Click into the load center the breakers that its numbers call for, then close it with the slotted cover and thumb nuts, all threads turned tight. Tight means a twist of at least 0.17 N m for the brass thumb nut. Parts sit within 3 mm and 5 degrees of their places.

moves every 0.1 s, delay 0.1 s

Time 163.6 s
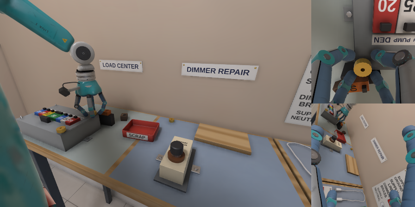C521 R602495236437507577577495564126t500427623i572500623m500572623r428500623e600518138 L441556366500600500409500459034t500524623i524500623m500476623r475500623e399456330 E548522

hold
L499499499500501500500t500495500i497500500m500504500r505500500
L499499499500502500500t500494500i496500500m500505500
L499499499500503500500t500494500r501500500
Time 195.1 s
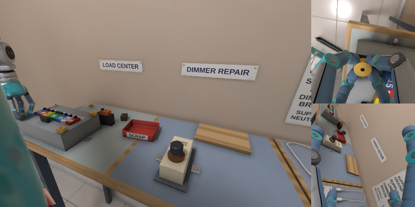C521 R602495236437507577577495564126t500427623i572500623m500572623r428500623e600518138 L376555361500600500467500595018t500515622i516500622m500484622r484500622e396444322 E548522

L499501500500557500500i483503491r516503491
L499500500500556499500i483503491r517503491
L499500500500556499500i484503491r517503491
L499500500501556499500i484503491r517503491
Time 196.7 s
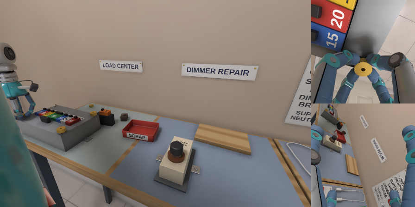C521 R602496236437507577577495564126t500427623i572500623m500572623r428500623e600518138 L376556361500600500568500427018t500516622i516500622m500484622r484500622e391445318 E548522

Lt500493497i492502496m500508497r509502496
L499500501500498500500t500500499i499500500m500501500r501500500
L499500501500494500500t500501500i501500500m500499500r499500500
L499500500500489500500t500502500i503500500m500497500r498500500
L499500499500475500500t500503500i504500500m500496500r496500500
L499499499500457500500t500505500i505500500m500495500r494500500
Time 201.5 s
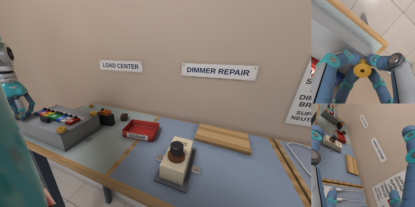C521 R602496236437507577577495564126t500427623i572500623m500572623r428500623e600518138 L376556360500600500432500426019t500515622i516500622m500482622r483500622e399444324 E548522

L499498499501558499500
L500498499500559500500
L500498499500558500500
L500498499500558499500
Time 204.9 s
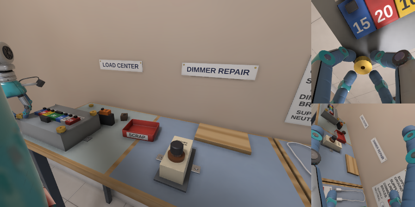C521 R602495236437507577577495564126t500427623i572500623m500572623r428500623e600518138 L376555360500600500599500512033t500523623i524500622m500477622r477500623e393444319 E548522

L501499499500441500500e500500501
L500499500500441500500
L500499500500441500500
L500499499500441500500
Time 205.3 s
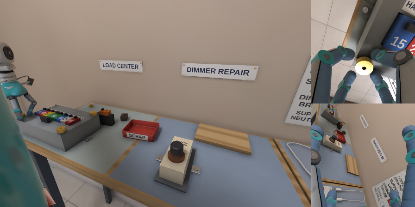C521 R602495236437507577577495564126t500427623i572500623m500572623r428500623e600518138 L376556360500600500544500590034t500524623i525500623m500476623r476500623e394444320 E548522

L500499500500441500500
L499499500499441501500
L500499500499441501500
L500499500500441500500
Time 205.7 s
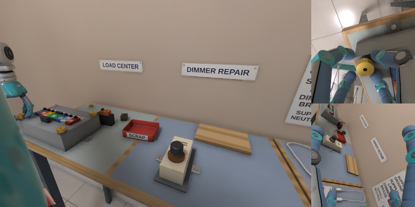C521 R602495236437507577577495564126t500427623i572500623m500572623r428500623e600518138 L376556360500600500469500595034t500524623i525500623m500476623r476500623e396444321 E548522

L500499499500441500500
L500499500500442501500
L500499500500441501500
L500499500500441500500
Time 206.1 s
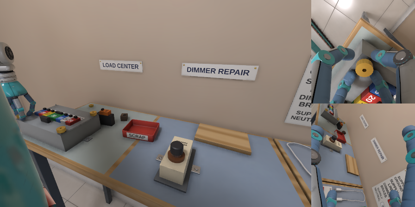C521 R602495236437507577577495564126t500427623i572500623m500572623r428500623e600518138 L376556360500600500407500536034t500524623i525500623m500476623r476500623e397444323 E548522

L500499500500440500500
L499499500500441500500
L499499499499441500500
L500499500499441500500
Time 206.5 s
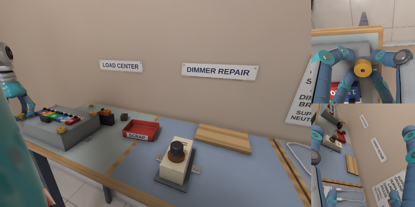C521 R602495236437507577577495564126t500427623i572500623m500572623r428500623e600518138 L376556360500600500414500449034t500524623i525500623m500476623r476500623e399444324 E548522

L500499500500442501500
L500499500500441501500
L500499499500441500500e501501501
L500499500500441500500
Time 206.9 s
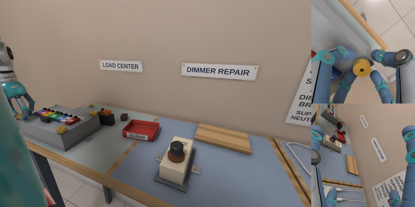C521 R602495236437507577577495564126t500427623i572500623m500572623r428500623e600518138 L376555360500600500484500401034t500524623i525500623m500476623r476500623e400443325 E548522

L500499500500445500500
L499499500499465500500
L500499500500488500500
L500500499500498500500
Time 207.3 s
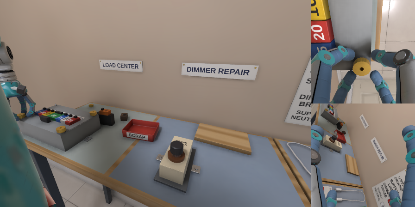C521 R602495236437507577577495564126t500427623i572500623m500572623r428500623e600518138 L376555360500600500537500407034t500524623i524500623m500476623r476500623e401443326 E548522

hold
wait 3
L499499500500501500500t500496500i495500500m500505500r505500500
L500499500500502500500
L500499500500503500500i495500500m500505500r506500500
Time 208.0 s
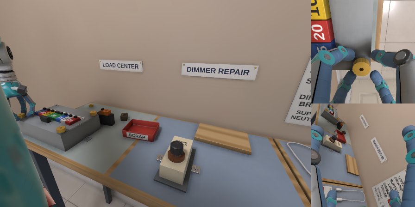C521 R602495236437507577577495564126t500427623i572500623m500572623r428500623e600518138 L376555360500600500536500407031t500522623i523500623m500478623r478500623e401443326 E548522

L500499500500505500500t500496501i494500500m500505500r506500500
L499499499500512500500t500496501i495500500m500505500
L499500499500521500500t500496501m500501500r501500500
L500500499500537500500t500498498i494500497m500505497r506500497
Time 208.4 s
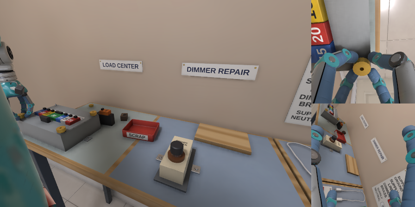C521 R602495236437507577577495564126t500427623i572500623m500572623r428500623e600518138 L376555360500600500522500403022t500517624i518500624m500482624r482500624e401443325 E548522

L500500499500551499500t500498499i497500499m500503499r503500499
L499500499500556499500i497500499m500504499
L499499499500557500500t500497499i495500498m500505498r505500498
L500499499500559500500t500493497i488500495m500511495r511500495
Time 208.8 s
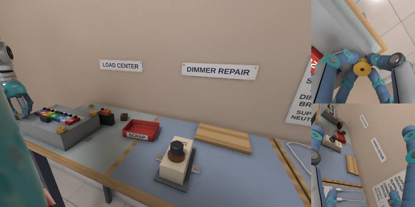C521 R602495236437507577577495564126t500427623i572500623m500572623r428500623e600518138 L376555361500600500450500413021t500516623i517500624m500482623r483500624e399443324 E548522

L500499499500559500500t500489494i483500491m500516491r516500491
L500499498500558499500t500490495i484500492m500515492
L499499498500558499500t500491496i486500493m500514493r515500493
L499499498500559500500t500491495i485500492m500515492r516500492
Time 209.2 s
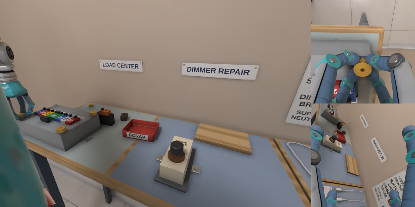C521 R602495236437507577577495564126t500427623i572500623m500572623r428500623e600518137 L376555361500600500402500482018t500515622i516500623m500483623r484500623e398444323 E548522

L499499498500558500500t500490495i484500492m500516492
L499499498500558499500
L499499498500558499500
L499498497500558500500
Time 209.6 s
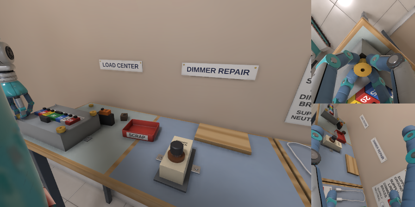C521 R602495236437507577577495564126t500427623i572500623m500572623r428500623e600518137 L376555361500600500424500565018t500515622i516500623m500483623r484500623e396444322 E548522

L499498497500558500500
L499499498500558500500
L499499497500559500500t500491495i486500493m500513493r515500492
L498498497500559500500
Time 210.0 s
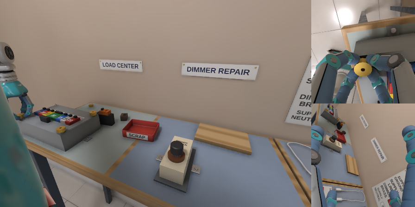C521 R602495236437507577577495564126t500427623i572500623m500572623r428500623e600518138 L376555361500600501511499599018t500515623i516500623m500484622r484500623e395444321 E548522

L498498498500558500500
L498498498500558500500t500489495i485500492m500514493r516500492
L498498498500558500500
L498499498499559500500i483500491
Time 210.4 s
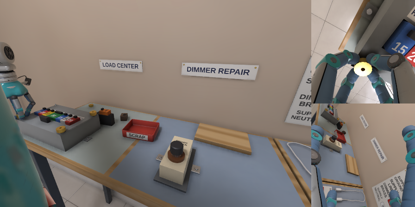C521 R602495236437507577577495564126t500427623i572500623m500572623r428500623e600518138 L376555361500600501577500564018t500516623i516500623m500484622r485500623e394444320 E548522

L498498498499558500500e494502495
L498498498500558499500
L498498498500558499500
L498498498500558500500
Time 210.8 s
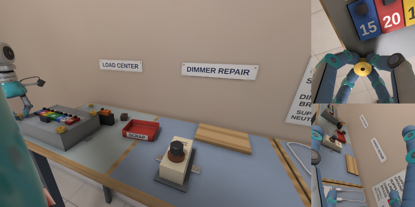C521 R602495236437507577577495564126t500427623i572500623m500572623r428500623e600518137 L376556360501600500598500482018t500515623i516500623m500484622r485500623e392445318 E548522

L498498499500554500500
L498498499500534500500t500490495i485501492r515501492
L498498499500512500500
Lt500491495i486501493m500513494r514501493
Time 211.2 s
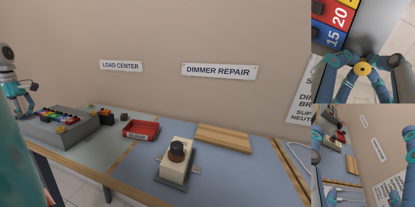C521 R602495236437507577577495564126t500427623i572500623m500572623r428500623e600518138 L376556360500600500569500427018t500515623i516500623m500484623r485500623e391445318 E548522

hold
Lt500493497i489500495m500510496r511500495
Lt500497499i496500498m500504498r504500498
L498498499500498501500t500501500i501500500m500499500r499500500
L498498499500492501500t500502500i502500500m500498500r498500500
L498499499500483500500t500503500i503500500m500497500r497500500
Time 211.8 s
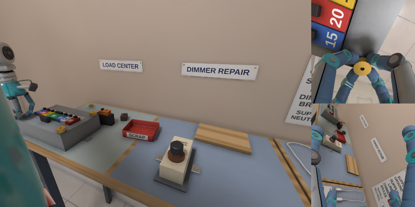C521 R602495236437507577577495564126t500427623i572500623m500572623r428500623e600518138 L376555360500600500570500429021t500517623i518500623m500482623r484500623e391445318 E548522

L499499499500466500500t500504500i503500500m500496500r495500500
L499499500500450500500t500506500i505500500m500494500r493500500
L500499500500442500500i505500499m500496500
L500499500500441501500i505500500
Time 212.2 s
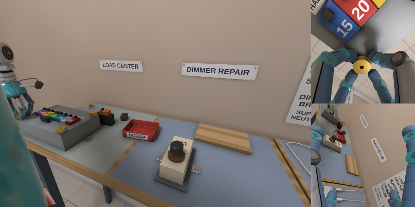C521 R602495236437507577577495564126t500427623i572500623m500572623r428500623e600518138 L376555360500600500598500478031t500522623i523500623m500478623r479500623e392445319 E548522

L500499499500441501500i502500500m500499500
L500499500500441500500i499500500
L500499500500441500500
L500499500500441500500i499500500
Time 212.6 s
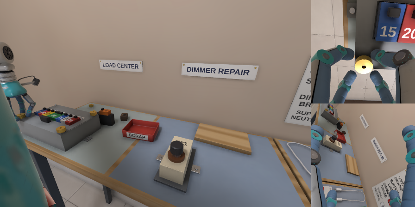C521 R602495236437507577577495564126t500427623i572500623m500572623r428500623e600518138 L376555360500600500578500562034t500524623i525500623m500476623r476500623e394444320 E548522

L501499500500441500500
L500499500500440500500
L500499499499442501500
L500499500499442501500
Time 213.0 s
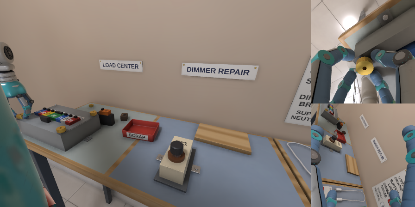C521 R602495236437507577577495564126t500427623i572500623m500572623r428500623e600518138 L376555360500600500500500600034t500524623i524500623m500476623r476500623e396444321 E548522

L500499500500441500500
L500499500500440500500
L500499500500441501500e500500501
L499499500500442501500
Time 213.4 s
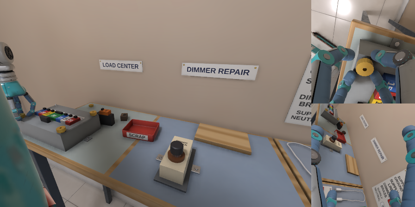C521 R602495236437507577577495564126t500427623i572500623m500572623r428500623e600518138 L376555360500600500423500563034t500524623i524500623m500476623r476500623e397444322 E548522

L500499500500442500500
L500499499500440500500
L500499500500441501500
L500499500499441500500
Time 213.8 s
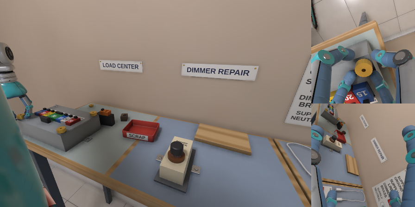C521 R602496236437507577577495564126t500427623i572500623m500572623r428500623e600518138 L376556360500600500402500480034t500524623i524500623m500476623r476500623e398444323 E548522

L499499500500441500500
L499499499500441500500
L500499499500442500500
L500499500499441500500
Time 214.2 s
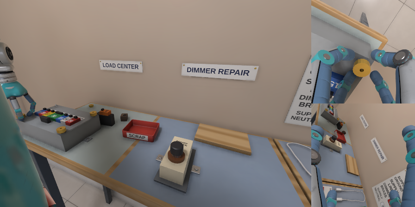C521 R602496236437507577577495564126t500427623i572500623m500572623r428500623e600518138 L376556360500600500453500412034t500524623i524500623m500476623r476500623e400444324 E548522

L500499500499440501500
L500499500500445501500
L500499500500466500500
L500499500500488500500
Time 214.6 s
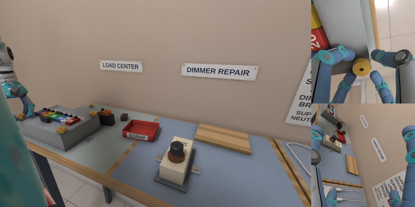C521 R602496236437507577577495564126t500427623i572500623m500572623r428500623e600518138 L376556360500600500532500405034t500524623i524500623m500476623r476500623e401444326 E548522

L499499499500498500500
hold
hold
hold
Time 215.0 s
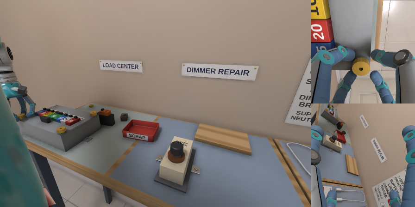C521 R602496236437507577577495564126t500427623i572500623m500572623r428500623e600518138 L376556360500600500536500407034t500524623i524500623m500476623r476500623e401443326 E548522

hold
L500499500500501500500t500495500i496500500m500504500r504500500
L500499500500502500500
L500499500500503500500t500495500i496500500m500504500r504500500
L500499499500505500500t500495500i495500500m500504500r504500500
L499499499500512500500m500504500r504500500
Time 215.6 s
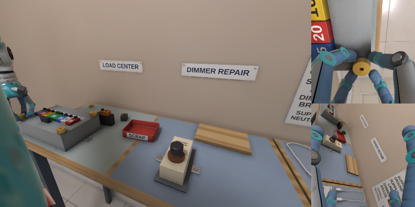C521 R602496236437507577577495564126t500427623i572500623m500572623r428500623e600518138 L376556360500600500533500406025t500519623i521500623m500480623r480500623e401443326 E548522

L499499500500521500500i495500500m500502500r504500500
L500499500500537499500t500498499i497500499m500504499r503500499
L500499499500551499500t500494497i491500496m500509496r508500496
L499499499500558500500t500490494i486500492m500515492r513500492
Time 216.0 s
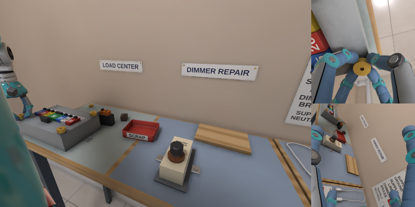C521 R602496236437507577577495564126t500427623i572500623m500572623r428500623e600518138 L376556360500600500490500400021t500516623i518500623m500481623r483500623e400444325 E548522

L500499499500559500500t500493496i491500495m500511494r509500495
L500499499500559499500r508500496
L500498499500560499500i490500496m500512495r509500496
L500498498500560499500t500492497i489500495m500513494r511500495
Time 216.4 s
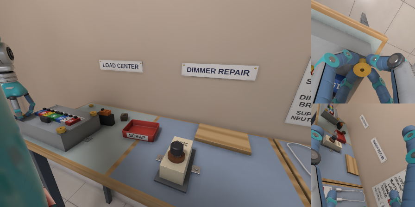C521 R602496236437507577577495564126t500427623i572500623m500572623r428500623e600518137 L376556360500600500417500444019t500515622i517500622m500482622r484500622e398444324 E548522

L500498498500560500500t500491496i487500494m500515493r513500494
L500498498501559500500r513500493
L500498498500560499500t500491495i488500494
L500498498500559499500
